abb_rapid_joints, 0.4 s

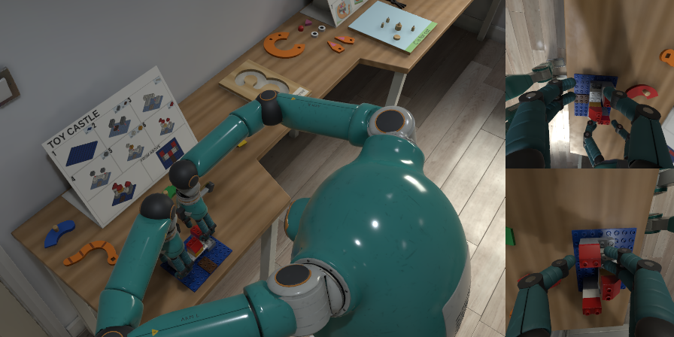R joints 95 22 -74 84 82 -88 -93, 440 60 66, -5 -1 -100, -99 10 5, 41, tips 0 -30 145, 12 28 147, -12 28 146. L joints 82 71 -61 124 -92 89 65, 404 207 132, 0 -1 -100, 100 -10 0, 40, tips 0 29 146, 12 -28 147, -12 -28 146. Torso joints 442. Base. Camera -56 599 1195, 32 -55 -77, -86 -52 1
T_ROB_R: MoveAbsJ [95.2,22.3,-74.3,84.3,81.5,-88.0,-93.2], vmax, fine, tool0;
T_ROB_R: g_MoveTo 40.8;
T_ROB_R: Set_thumb [0.0,-29.6,145.4];
T_ROB_R: Set_index [11.5,28.4,146.6];
T_ROB_R: Set_middle [-11.5,28.2,146.4];
T_ROB_L: MoveAbsJ [81.5,71.5,-60.9,123.5,-92.3,88.7,64.6], vmax, fine, tool0;
T_ROB_L: g_MoveTo 40.3;
T_ROB_L: Set_thumb [0.0,29.1,145.8];
T_ROB_L: Set_index [11.5,-28.1,146.9];
T_ROB_L: Set_middle [-11.5,-28.5,146.3];
Set_torso [441.8];
Set_base [0.0,0.0,0.0];

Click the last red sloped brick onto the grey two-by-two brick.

T_ROB_R: MoveAbsJ [97.8,24.6,-71.4,87.1,84.5,-91.5,-92.2], vmax, fine, tool0;
T_ROB_R: g_MoveTo 41.0;
T_ROB_R: Set_thumb [0.0,-28.9,145.6];
T_ROB_R: Set_index [11.5,29.0,146.5];
T_ROB_R: Set_middle [-11.5,28.4,146.4];
T_ROB_L: MoveAbsJ [81.5,71.4,-60.9,123.5,-92.3,88.7,64.6], vmax, fine, tool0;
T_ROB_L: g_MoveTo 40.0;
T_ROB_L: Set_thumb [0.0,29.1,145.9];
T_ROB_L: Set_index [11.5,-28.2,146.9];
T_ROB_L: Set_middle [-11.5,-28.3,146.2];
Set_base [0.0,-0.2,0.0];
